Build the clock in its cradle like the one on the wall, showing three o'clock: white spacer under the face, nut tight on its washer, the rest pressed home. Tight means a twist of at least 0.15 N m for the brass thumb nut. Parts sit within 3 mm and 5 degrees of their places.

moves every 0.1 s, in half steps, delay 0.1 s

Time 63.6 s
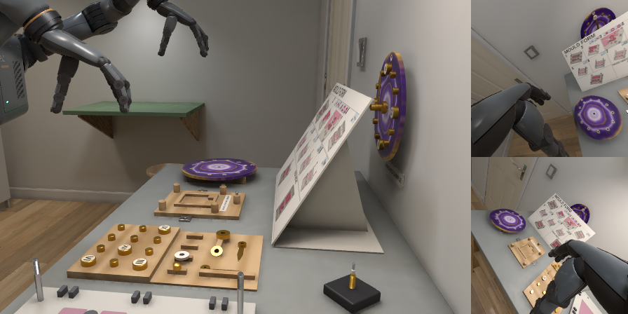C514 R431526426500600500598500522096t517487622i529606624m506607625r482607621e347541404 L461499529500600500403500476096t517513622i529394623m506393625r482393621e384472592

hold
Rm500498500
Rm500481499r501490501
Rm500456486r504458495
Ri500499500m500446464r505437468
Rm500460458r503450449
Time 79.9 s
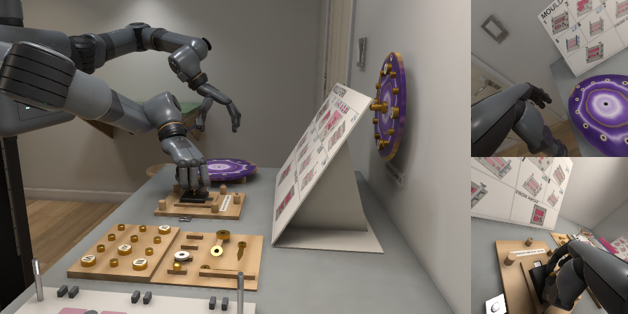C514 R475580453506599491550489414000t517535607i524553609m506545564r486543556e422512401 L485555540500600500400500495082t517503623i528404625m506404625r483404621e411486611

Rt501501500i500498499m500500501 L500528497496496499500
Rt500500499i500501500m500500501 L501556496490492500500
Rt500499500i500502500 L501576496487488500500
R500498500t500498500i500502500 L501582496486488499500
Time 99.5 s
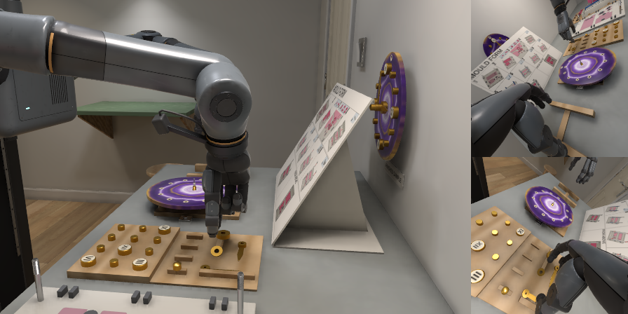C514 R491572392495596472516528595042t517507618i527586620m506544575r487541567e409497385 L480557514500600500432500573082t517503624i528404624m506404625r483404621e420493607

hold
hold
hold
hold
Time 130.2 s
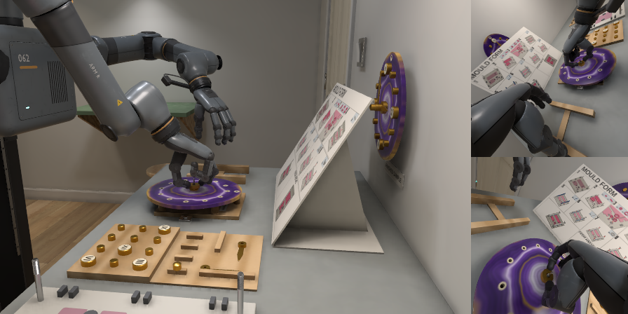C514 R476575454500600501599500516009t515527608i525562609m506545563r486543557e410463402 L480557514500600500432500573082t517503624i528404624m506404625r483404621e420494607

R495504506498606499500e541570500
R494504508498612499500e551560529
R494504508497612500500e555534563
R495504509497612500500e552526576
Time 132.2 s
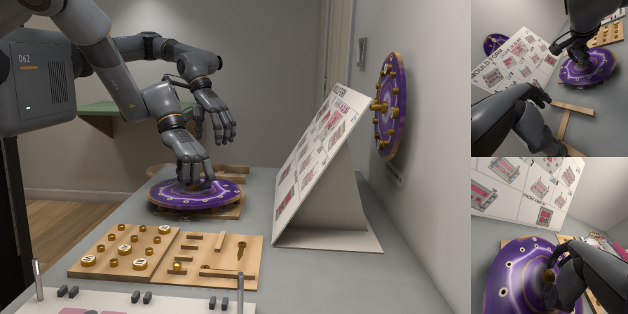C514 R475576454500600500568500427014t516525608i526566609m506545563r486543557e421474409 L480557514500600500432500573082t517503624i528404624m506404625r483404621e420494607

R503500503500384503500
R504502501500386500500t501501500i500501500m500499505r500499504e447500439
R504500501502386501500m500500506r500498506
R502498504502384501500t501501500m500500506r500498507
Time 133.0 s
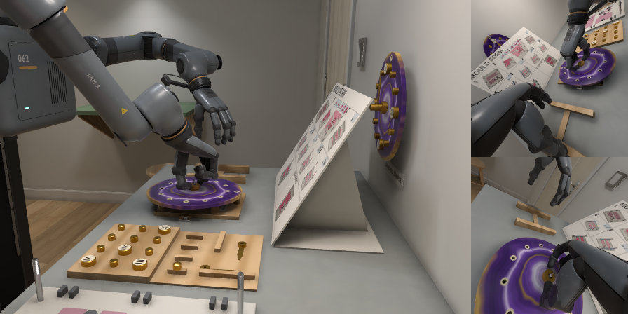C514 R476575455500600500561500579014t517525608i526567609m506544572r487541565e409468397 L480557514500600500432500573082t517503624i528404624m506404625r483404621e420494607

R498500506500386503500e544570510
R499502504499384502500e546590509
R497504503499386502500t499501500e550588528
R497502503497386503500
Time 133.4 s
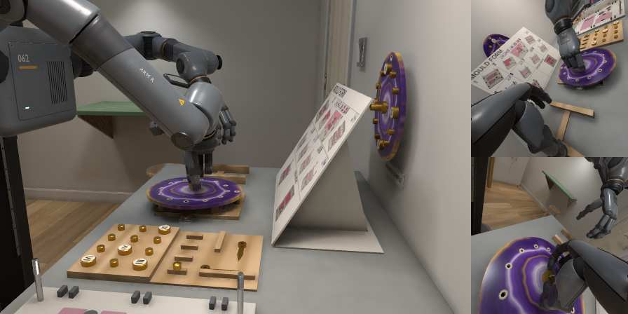C514 R475575456501600500479500598014t518525608i526567609m506544574r487541566e418480401 L480557514500600501432500573082t517503624i528404624m506404625r483404621e421494607

R496500505497386503500t499501500
R496498505499386502500
R496498502499386502500t500502500
R496498502499386502500
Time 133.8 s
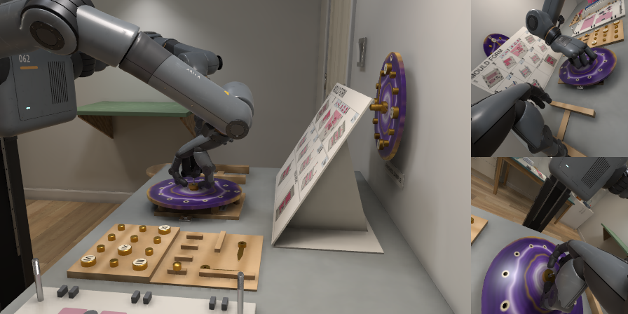C514 R474575456501600500412500548014t517525608i526567609m506544574r487541566e428490415 L480557514500600500432500573082t517503624i528404624m506404625r483404621e420494607

R496500502499384502500e514484571
R497500500497384500500
R496498499497394500500t500501499
R497498500499434502500
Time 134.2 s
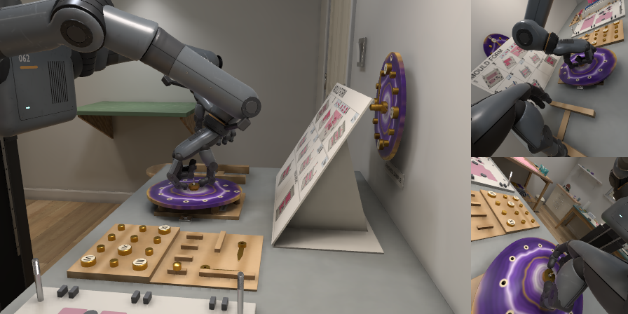C514 R474576456500600501406501465013t517526608i526567609m506544574r487541566e431487429 L480557514500600500432500573082t517503624i528404624m506404625r483404621e420494607

R499498502499476502500
R500500500
Rt500499500
Ri500497500m500500501r500500501
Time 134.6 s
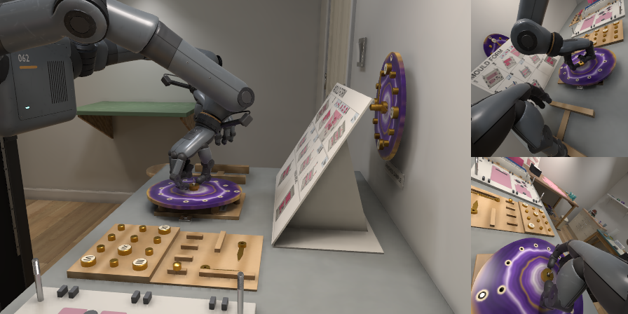C514 R473575456499600500421500439013t517526607i526567609m506544574r487541566e431484432 L480557514500600500432500573082t517503624i528404624m506404625r483404621e420494607

R500500500501508498500i499495500
R500502497501518498500
R501502498500534500500i499495500
R502500501500552500500t500501500i500499499
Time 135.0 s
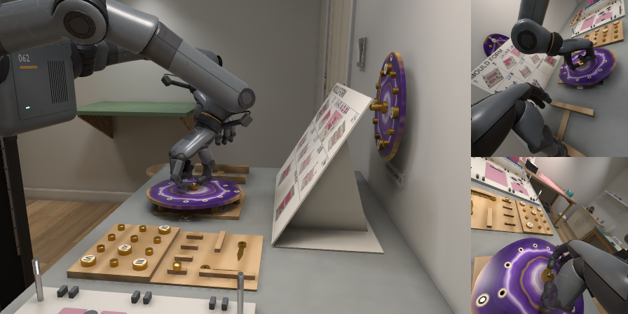C514 R473575455500600500417500444011t517525607i525563609m506544575r487540567e431485431 L480557514500600500432500573082t517503624i528404624m506404625r483404621e420494607

R503502503501578498500t501505499i500497498m500500498r500500498
R503502503501600498500t502509497i500494496m500500497r500500497e496522458
R504500501501610498500t502509497i500492496m500500497r500500497
R503502500501612498500m500500497r500500497
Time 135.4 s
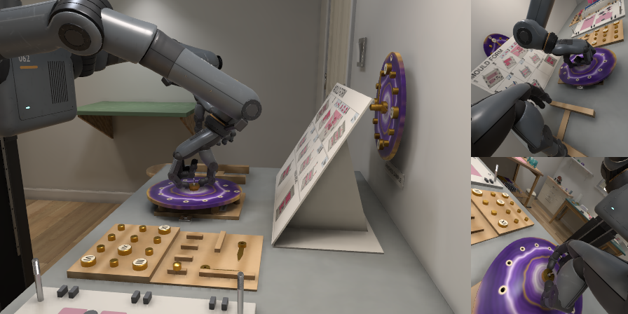C514 R474575456500600500400500497010t517527607i525563609m506544573r487541565e431490425 L480557514500600500432500573082t517503624i528404624m506404625r483404621e420494607

R503502500503614500500m500500497r500500497
R503502500503614500500m500500497r500500497e463484419
R503502500503614500500m500500497r500500497
R501502498501614498500
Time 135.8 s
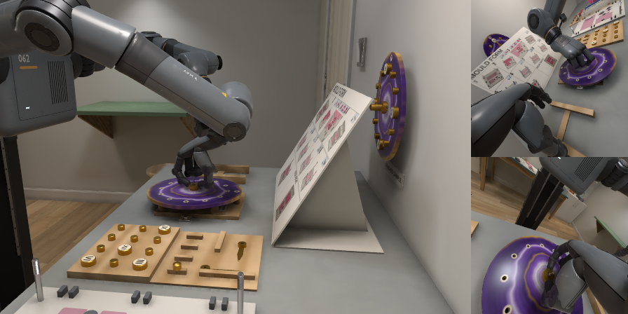C514 R475575456500600499432501573010t517527607i525563609m506544569r487541561e425489409 L480557514500600500432500573082t517503624i528404624m506404625r483404621e420494607

R503502497501612498500m500500497r500501497
R501502496501612498500e443462443
R501502496501614498500m500500497r500501498
R500502497501614498500
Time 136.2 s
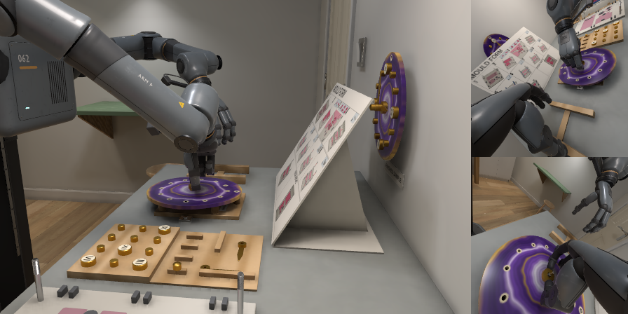C514 R476575455500600499511501599010t517527607i525563609m506544566r487541558e413481394 L480557514500600500432500573082t517503624i528404624m506404625r483404621e420494607

R498502499501612498500
R498500499500610497500
R500500500500600497500e509436559
R498500499500590497500e510466542
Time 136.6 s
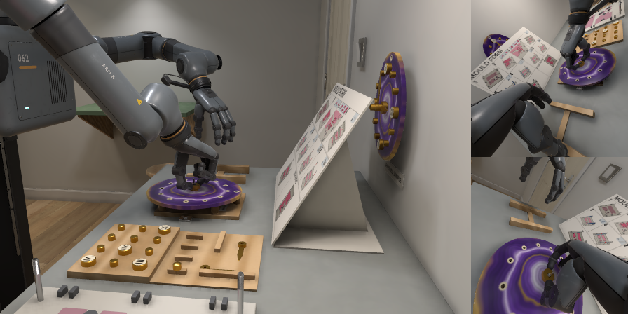C514 R476576454499600501582501558009t517528607i525563609m506544564r487542557e409467397 L480557514500600501432500573082t517503624i528404624m506404625r483404621e421494607

R498502499497590497500e516498521
R499502502497598497500e527534504
R496502502498608499500e537566496
R495502503497612500500e548562521
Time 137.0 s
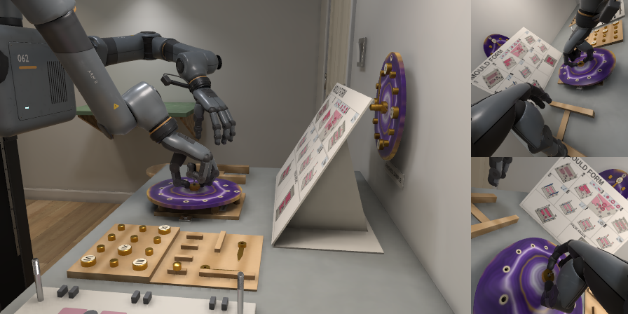C514 R476575454500600501599500490010t516527608i525563609m506544564r487542557e412466402 L480557514500600500432500573082t517503624i528404624m506404625r483404621e421494607

R495504506497612500500
R495504506498612499500e553528571
R497502507498612499500e546528571
R497502507497612500500e538530567
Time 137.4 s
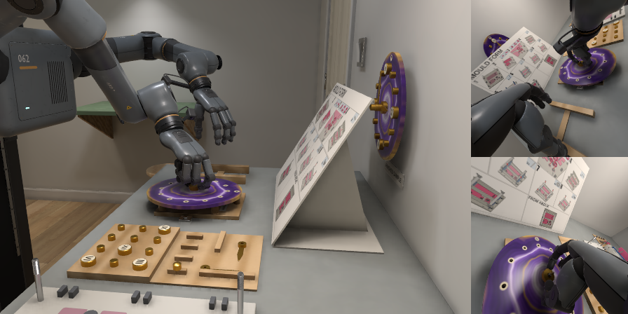C514 R474576454501600501557500418009t516528608i525563609m506544564r487542557e422476410 L480557514500600500432500573082t517503624i528404624m506404625r483404621e420494607

R497502507499594502500e527522558
R498502506500550500500e513508534
hold
hold
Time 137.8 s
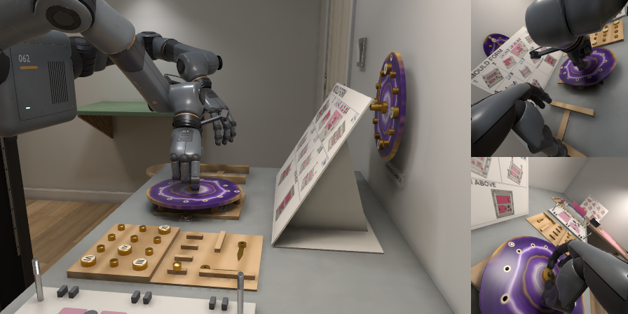C514 R474576455500600500496500400009t516528607i525564609m506544564r487542557e428480420 L480557514500600500432500573082t517503624i528404624m506404625r483404621e420494607

hold
R499502502499496502500t501505498i499494498m500501500r500501500
R500502500499488502500t500501500i500499500m500501500r500501500
R500500497500472500500t500499500i500501500m500499500r500499500
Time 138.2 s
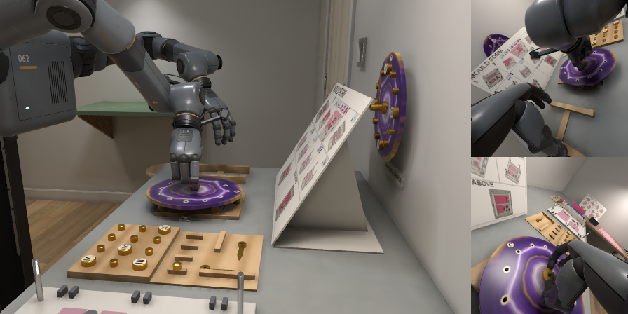C514 R474576455500600500497500400009t517528607i525563609m506544564r487542557e428480421 L480557514500600500432500573082t517503624i528404624m506404625r483404621e420494607

R501500496502452501500t499498500i500502500m500499500r500499500
R502500494500424503500t500497500i500502500
R505498494500400500500e468470448
R505498497500388500500e458468438
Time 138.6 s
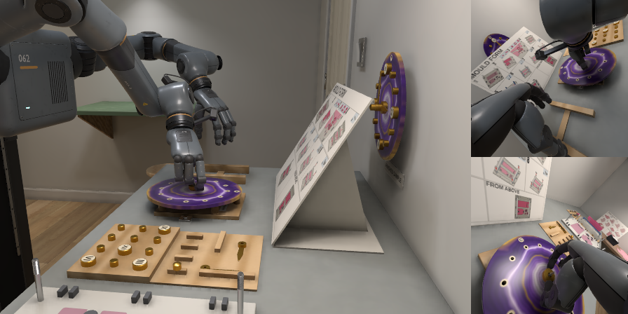C514 R474576454499600500533500405012t517526607i526565609m506544564r487542557e425477415 L480557514500600500432500573082t517503624i528404624m506404625r483404621e420494607

R504500498502386501500
R502500501502384501500e442504409
R502500501502384501500
R504500501502386501500t500501500i500501500m500500504r500499503e445498437
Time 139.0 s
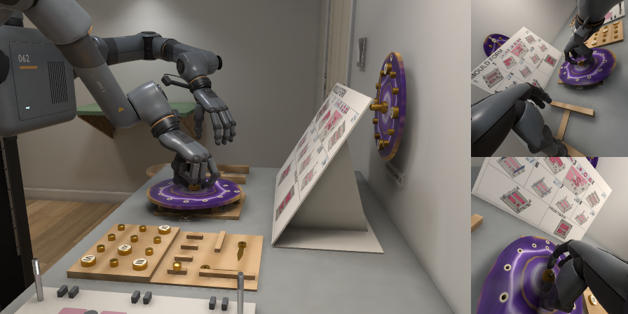C514 R475576454500600500593500462014t517524607i526566609m506544564r487542557e415474400 L480557514500600500432500573082t517503624i528404624m506404625r483404621e420494607

R504500501500386500500m500500506r500499505
R503498505500386500500m500500506r500499505
R503498505502386501500m500500505r500500505
R503498505502386501500m500500504r500500504e528464554
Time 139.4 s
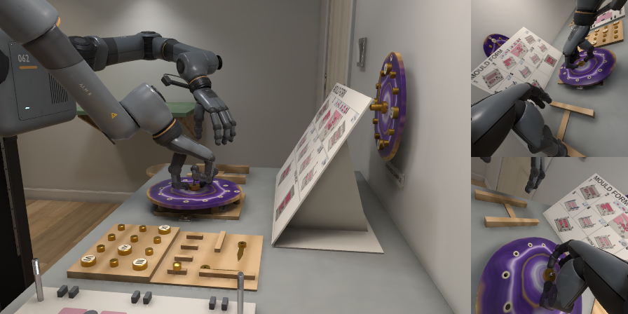C514 R476576454500600499589501546013t517525607i526567609m506544569r487540561e407472391 L480557514500600500432500573082t517503624i528404624m506404625r483404621e420494607

R505496507503384500500e539492550
R502496507502384501500e543534527
R499500504500386503500e544570510
R499502504499386502500e547588512
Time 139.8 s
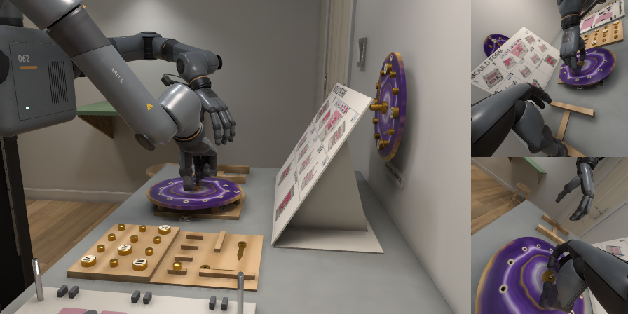C514 R476575456501600501522499597014t518524608i526567609m506544573r487540565e414471400 L480557514500600500432500573082t517503624i528404624m506404625r483404621e420494607

R499502504497384503500e547588528
R499500504497386503500t499501500
R496500505499386502500t499501500
R495500506499384502500
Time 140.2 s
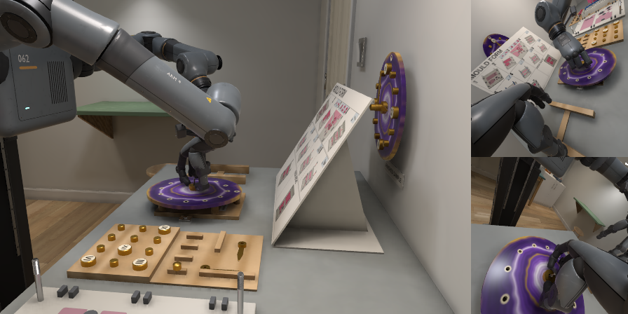C514 R475576455500600500441500581014t518525608i526567609m506544573r487540565e423488406 L480557514500600501432500573082t517503624i528404624m506404625r483404621e420494607

R495498503499386502500
R496498502499386502500e524496581
R496498502497384500500
R494498501497384500500
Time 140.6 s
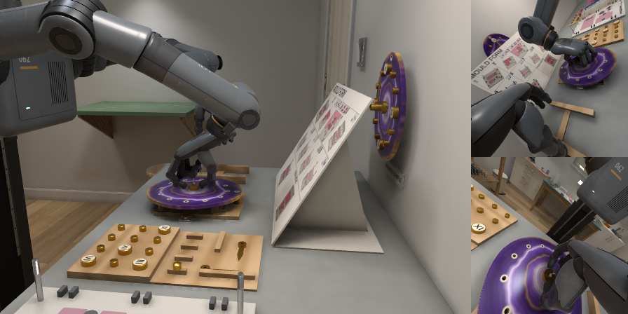C514 R474576456500600501400500508014t517525608i526567609m506544573r487540565e431490423 L480557514500600501432500573082t517503624i528404624m506404625r483404621e420494607

R496498499497394500500
R498498499499434502500t500502499
R500500500499476502500
hold
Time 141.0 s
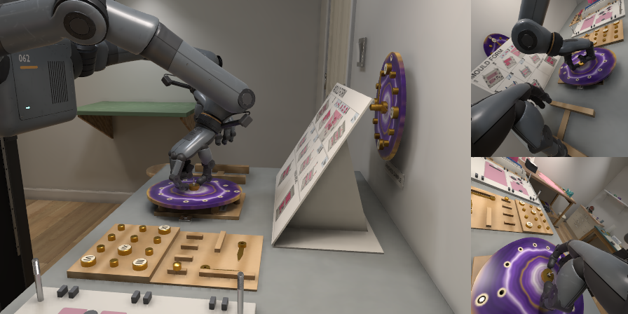C514 R473576456500600500420500441013t517525608i526567609m506544573r487540565e431485431 L480557515500600500432500573082t517503624i528404624m506404625r483404621e420494607

hold
R500500500500508500500t500500501i500497500m500500502r500500501
R501500498500518500500i499495500
R501500498501532498500i499495500r500500501
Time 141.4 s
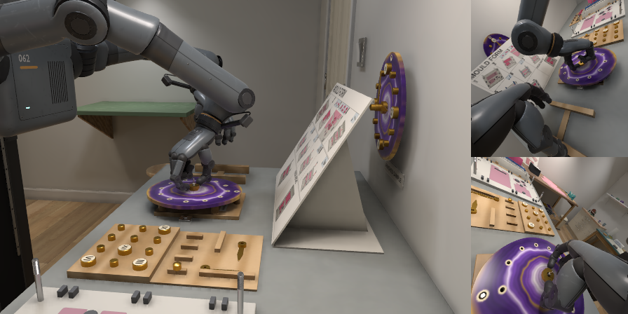C514 R473576456499600500419500441012t517526607i526566609m506544574r487540566e431485431 L480557514500600500432500573082t517503624i528404624m506404625r483404621e420494607

R500500500501552498500i500499499
R502500501501578498500t501505498i500497498m500500498r500500499e502522476
R503500503501600498500t502509497i500495497m500500497r500500497
R504500501501610498500t502510496i500493496m500500497
